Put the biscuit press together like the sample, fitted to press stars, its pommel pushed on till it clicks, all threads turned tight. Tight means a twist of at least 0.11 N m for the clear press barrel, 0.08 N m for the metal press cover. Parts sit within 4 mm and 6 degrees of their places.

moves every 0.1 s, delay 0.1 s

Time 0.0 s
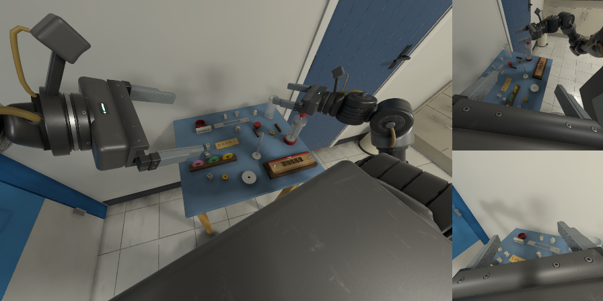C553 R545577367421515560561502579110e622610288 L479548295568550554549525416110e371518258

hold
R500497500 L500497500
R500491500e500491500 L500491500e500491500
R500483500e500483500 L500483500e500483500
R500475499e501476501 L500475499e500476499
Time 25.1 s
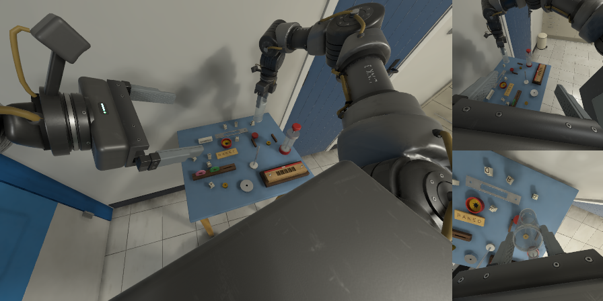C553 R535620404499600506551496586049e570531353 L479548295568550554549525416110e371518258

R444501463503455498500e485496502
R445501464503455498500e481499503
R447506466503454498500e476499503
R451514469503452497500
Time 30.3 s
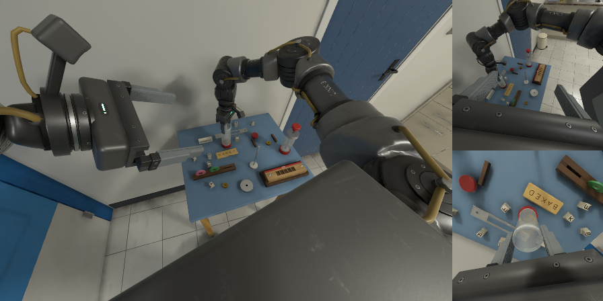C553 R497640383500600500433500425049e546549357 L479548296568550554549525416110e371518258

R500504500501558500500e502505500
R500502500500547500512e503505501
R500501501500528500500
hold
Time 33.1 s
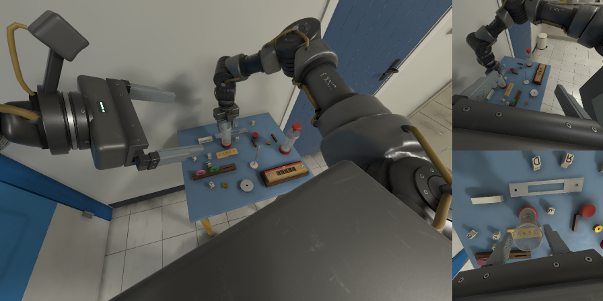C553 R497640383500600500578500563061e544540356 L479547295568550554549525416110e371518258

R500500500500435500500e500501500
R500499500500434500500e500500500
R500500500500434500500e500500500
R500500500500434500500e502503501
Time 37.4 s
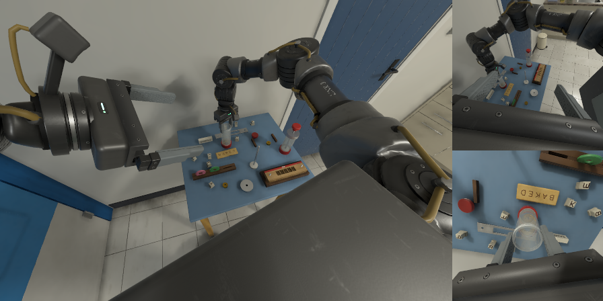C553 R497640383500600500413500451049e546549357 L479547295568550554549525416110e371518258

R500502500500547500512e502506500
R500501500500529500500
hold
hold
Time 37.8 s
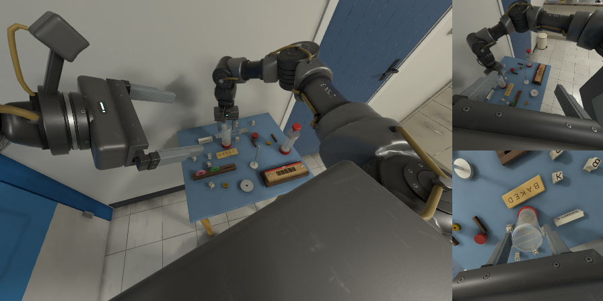C553 R497641383500600500400500493061e547551357 L479548295568550554549525416110e371518257

hold
hold
hold
hold
R500500500500484500500
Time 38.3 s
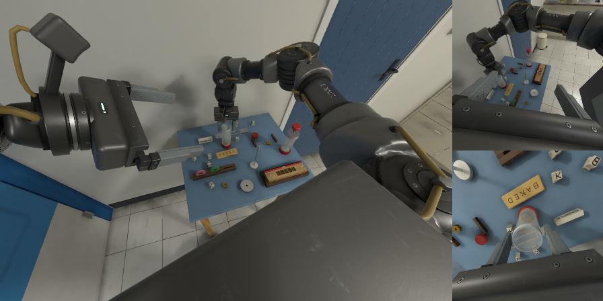C553 R497641383500600500400500493061e547551357 L479547295568550554549525416110e371518258

R500499500500466500500
R500499499500449500500e498488500
R500499499500441500500
R500499500500436500500
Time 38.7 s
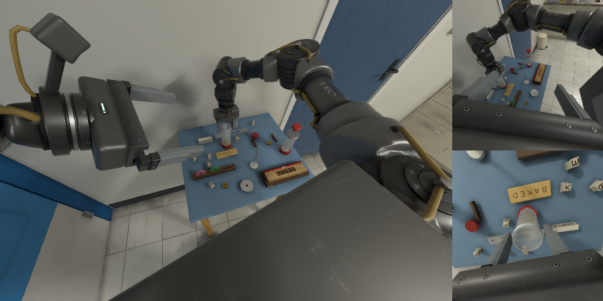C553 R497641383500600500416500446061e546548357 L479548295568550554549525416110e371518258

R500500500500434500500e496487499
R500500500500435500500
R500500500500434500500
R500500500500435500500
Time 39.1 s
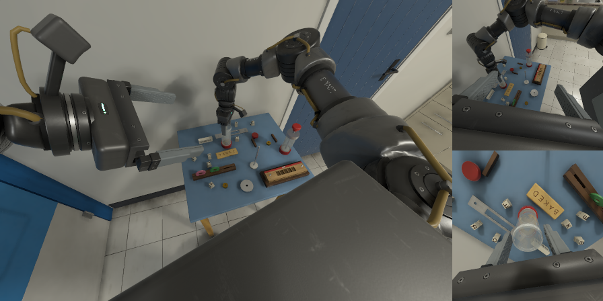C553 R497641383500600500490500401061e545543356 L479548295568550554549525416110e371518258

R500499500500435500500e497494499
R500500500500436500500e501499500
R500500500500435500500e500500500
R500500500500435500500e500500500
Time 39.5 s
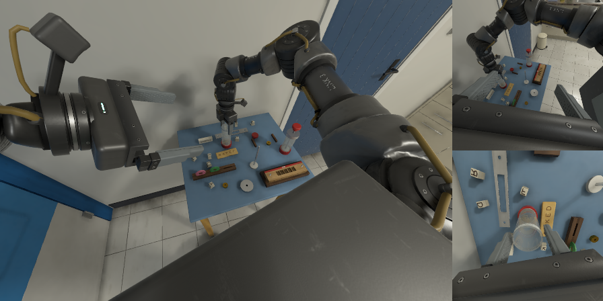C553 R497641383500600500571500430061e544541356 L479547295568550554549525416110e371518258

R500500499500435500500e500501500
R500500500500435500500e500500500
R500500500501435500500e500499500
R500499500501435500500e500500500
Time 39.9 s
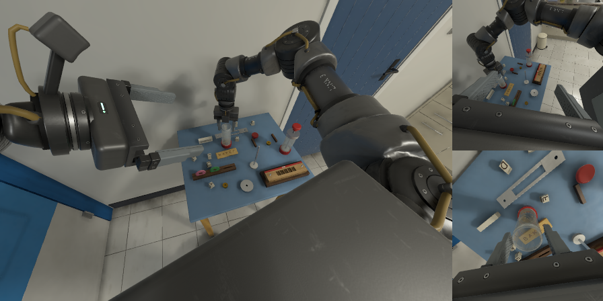C553 R497641383500600500599500512061e544541356 L479547295568550554549525416110e371518258

R500500500500434500500e500500500
R500500500500434499500e500500500
R500500500500435500500e500501500
R500500499500435500500e500500500
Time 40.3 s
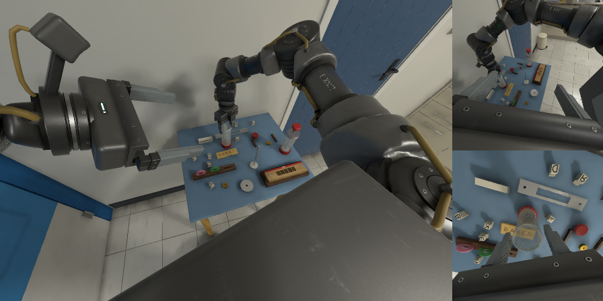C553 R497641383500600500552499585061e544541356 L479547295568550554549525416110e371518258

R500500499500435500500e501499500
R500499500500435500500e500500500
R501500500500436499500e500500500
R500500500500443499500
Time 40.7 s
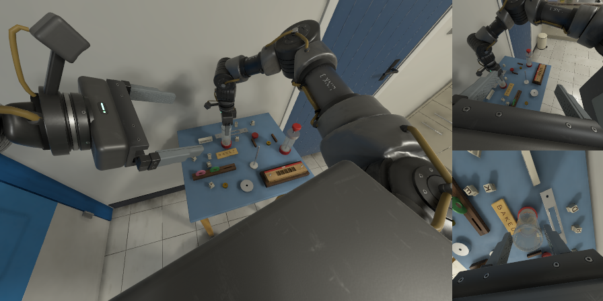C553 R497640383500600500466500594061e544541356 L479547295568550554549525416110e371518258

R500500500500453500493
R500500500500472500500
hold
R500500499500498500493
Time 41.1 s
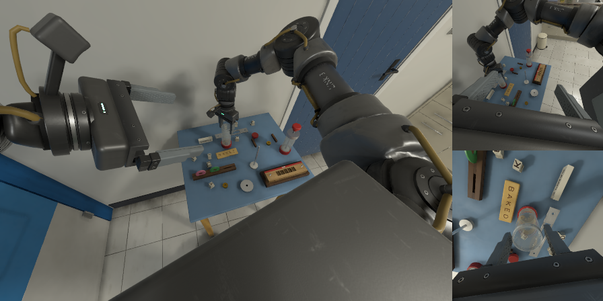C553 R497641383500600500422500563054e543539356 L479547295568550554549525416110e371518258

hold
R500500500500500500493
hold
R500500500500501500493
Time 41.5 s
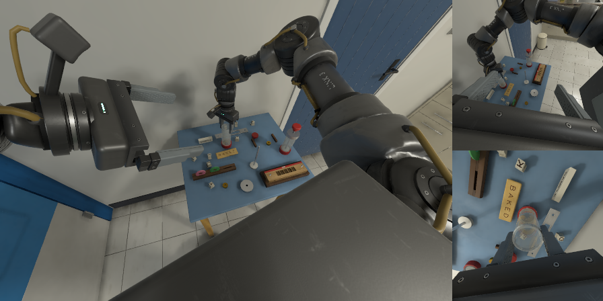C553 R497641383500600500422500562048e543539356 L479547295568550554549525416110e371518258

R500500500500501500504
hold
hold
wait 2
R500504500500516500500
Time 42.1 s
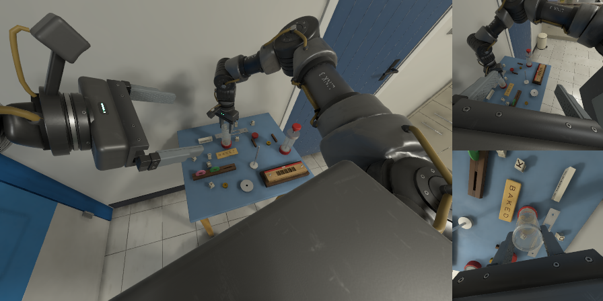C553 R497641383500600500422500563048e543539356 L479547295568550554549525416110e371518258

R500507500500534500500
R500508500500550500500
R500508500500560501500
R500508500500564501500
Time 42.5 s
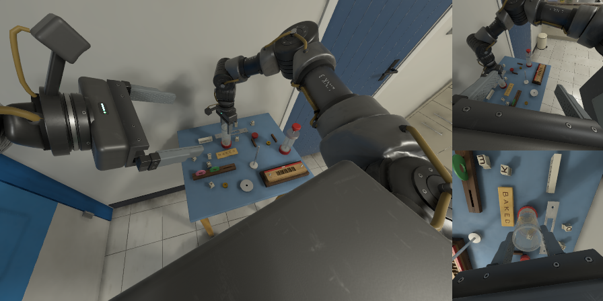C553 R497641384501600500462500592048e544544357 L479547296568550554549525416110e371518258

R500508500500566501500
R500508500500566501500
R500508500500566501500
R500508500500566500500e502509500 Le499500500
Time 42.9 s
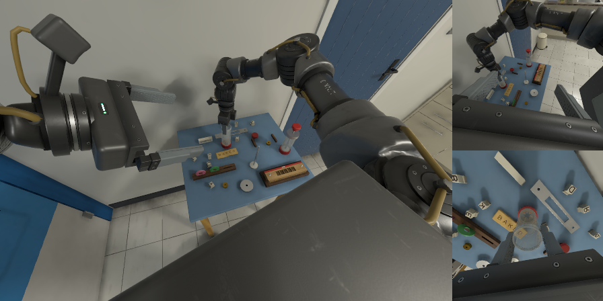C553 R497641383500600500548500588048e546549357 L479548296568550554549525416110e371518258

R500508500500566500500e500506501
R500508500500566500500e499502501
R500508500500566500500e500505501
R500508500500566500500e500504501
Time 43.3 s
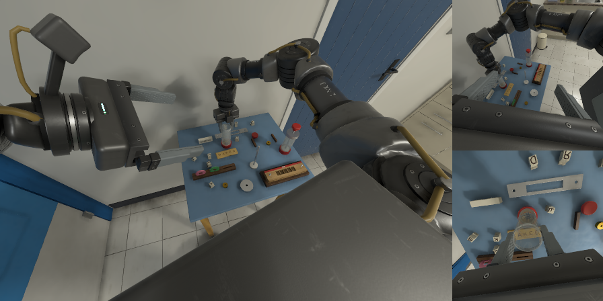C553 R497641383500600500599500517048e546550357 L479548296568550554549525416110e371518258

R500508500500565501500e502504500
R500508500500566501500e502504500
R500508500500566501500e501504500 Le500499501
R500508500500565500500e500506501
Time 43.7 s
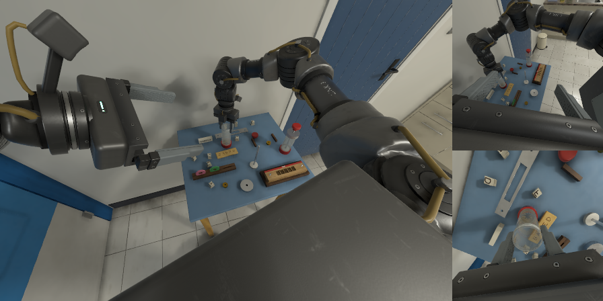C553 R497641383500600500575500434048e546550357 L479547296568550554549525416110e371518258

R500508500500565500500e500503500 Le500501500
R500508500500565501500e502504500
R500508500500566501500e502504501
R500508500500567501500e502504501
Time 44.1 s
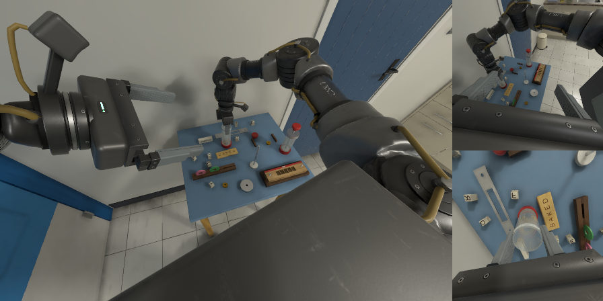C553 R497641383500600500495500400048e546550357 L479547296568550554549525416110e371518258

R500508500500566501500e502504501
R500508500500566501500e502505500 Le501500500
R500507500500564501500e503505501
R500504500500557500500e502506501
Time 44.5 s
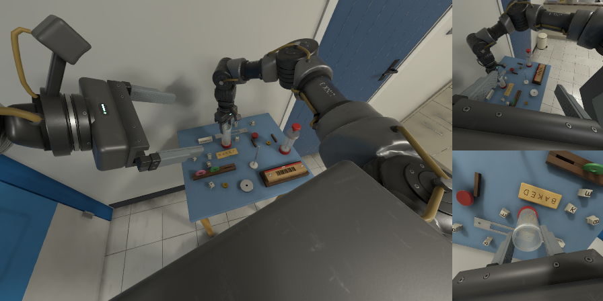C553 R497641383500600500419500442048e546550357 L479548296568550554549525416110e371518258

R500502500500547500512e503507501
R500501500500529500500
hold
hold
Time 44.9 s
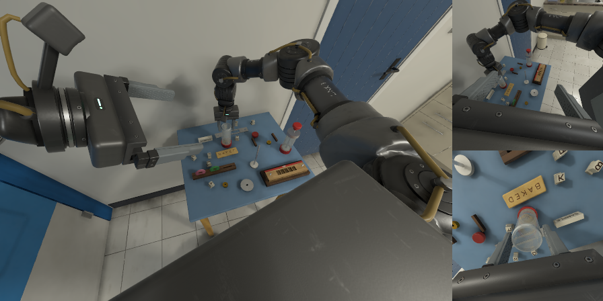C553 R497640383501600500400501492060e547550357 L479546295568550554549525416110e371517257

hold
hold
hold
hold
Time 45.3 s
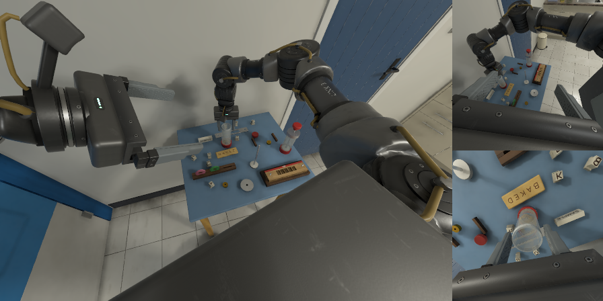C553 R497640383501600500400501493060e547550357 L479546295568550554549525416110e371517257

R500499500500484500500
R500498500500467500500
R500498500500451500500
R501500500500443500500e499488500
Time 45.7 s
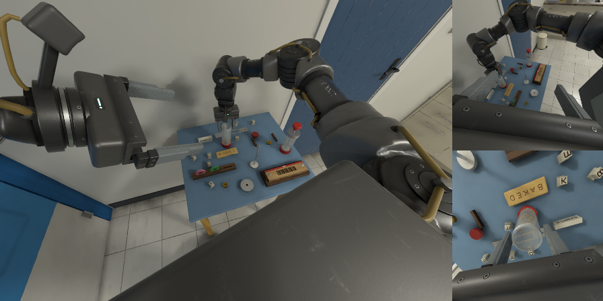C553 R497640383500600500407500464060e547548357 L479546295568550554549525416110e371517257

R500500500500438500500
R500500500500437500500
R500501499500436500500e495486498
R500500500500436500500
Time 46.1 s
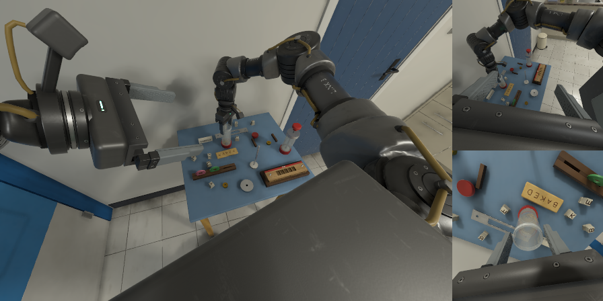C553 R497641383500600500464500407060e545544356 L479547295568550554549525416110e371518257

R500499500500437500500e497493499
R500499500500438500500
R501500500500438500500e499499500
R501500500500436499500e500501500
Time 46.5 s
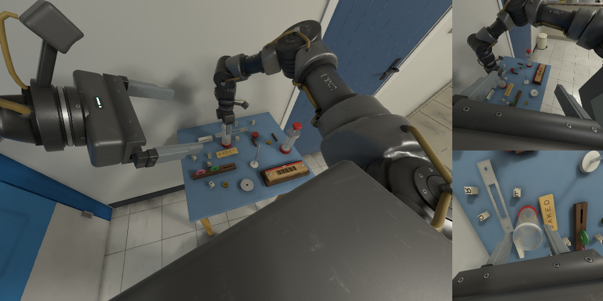C553 R497640383500600500548500412060e544541356 L479546295568550554549525416110e371517257

R500500500500436500500
R499500500500438500500e500500500
R499500500500445500500
R500500499500455500493e501500500
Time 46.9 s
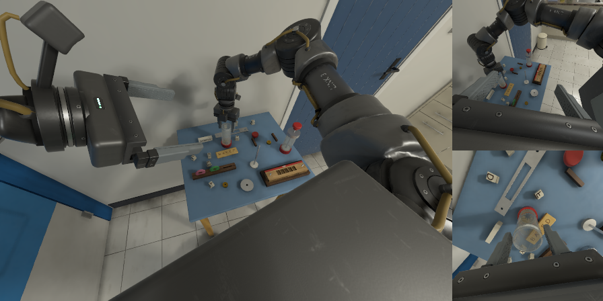C553 R497639383500600500598500479060e544540356 L479546295568550554549525416110e371517257

R500500500500473500500
R501500500
R500500500501498500493
hold
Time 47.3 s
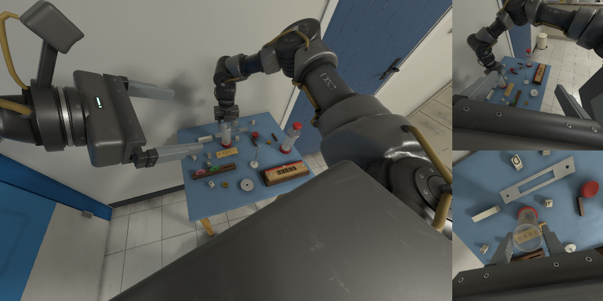C553 R497639383500600500599500512048e544540356 L479546295568550554549525416110e371517257

R500500500500500500493
hold
hold
hold
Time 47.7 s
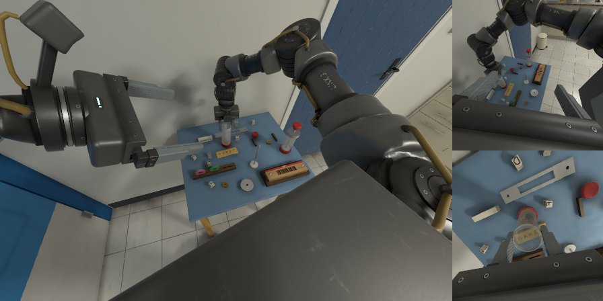C553 R497639383500600500599500512048e544540356 L479546295568550554549525416110e371517257

hold
R500504499500516500500
R500507500500532500500
R500508500500547500500
R500508500500555501500
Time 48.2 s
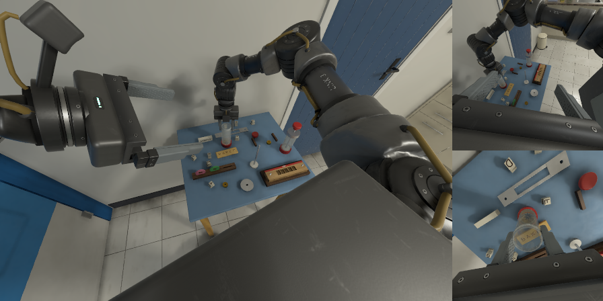C553 R497640383500600500599500485048e544543357 L479546296568550554549525416110e371517258

R500508500500560501500
R500508500500561501500
R500508500500561501500
R500508500501561500500e502509501
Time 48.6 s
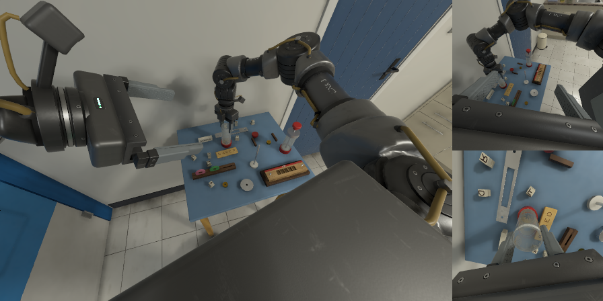C553 R497640383500600500557500418048e546549357 L479546295568550554549525416110e371517258

R500508500500560500500e500505500
R500508500500562500500e500501501
R500508500501561500500e501503501
R500509500501561500500e500502500
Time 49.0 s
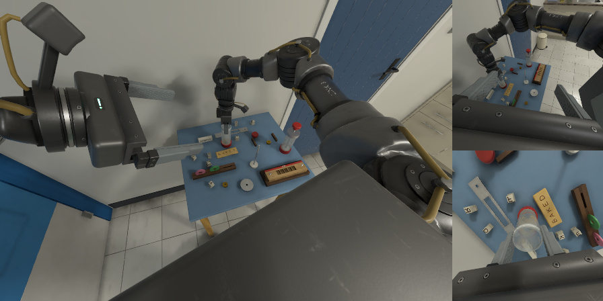C553 R497640383500600500478500403048e546549357 L479546296568550554549525416110e371517258

R500511501501558500500e500507500
R500512501500555500500e500507500 Le500501500
R500513501500549500500e500509501
R500513501500543500500e501510501
